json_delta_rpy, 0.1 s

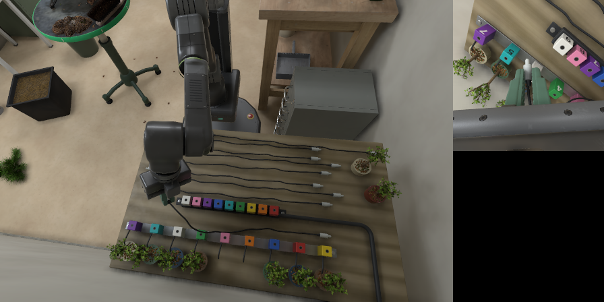R 674 8 136, 34 -17 -93, -57 75 -35, 9. Base. Camera 785 221 740, -40 -11 -91, -11 99 -7

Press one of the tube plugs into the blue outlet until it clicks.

{"arm": {"position": {"x": -6.1, "y": 16.9, "z": 0.2}, "rotation": {"roll": 4.3, "pitch": -3.5, "yaw": -4.1}, "grip": 0.00}}
